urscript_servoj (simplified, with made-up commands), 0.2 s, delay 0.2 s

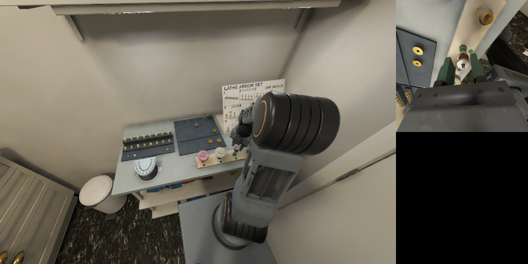R joints 28 9 127 0 43 29, 366 -160 97, 0 0 -100, -84 -55 0, 34. Torso joints 488. Base. Camera 17 147 664, 65 -16 -75, -24 -97 0
servoj([0.4807, 0.1633, 2.2192, 0.0011, 0.7571, 0.5125])
rq_move(162)
set_torso([0.488])
set_base([0.000, 0.000, 0.0000])

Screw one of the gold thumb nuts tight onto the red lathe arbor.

servoj([0.3851, 0.1462, 2.1544, 0.0014, 0.8364, 0.3848])
